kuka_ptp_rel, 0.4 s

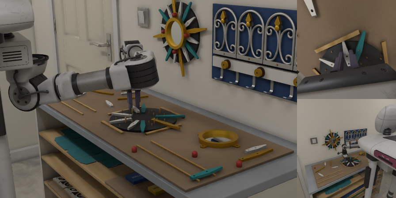R joints 39 100 -86 116 -79 89 -10, 650 146 38, 0 0 -100, 100 -4 0, 18. Torso joints 573. Base. Camera 9 -1401 569, 40 87 -29, 91 -42 -3

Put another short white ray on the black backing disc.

PTP_REL {A1 0.01, A2 -0.53, A3 -0.89, A4 0.25, A5 -0.86, A6 -0.59, A7 0.10}
GRIP(0.0)
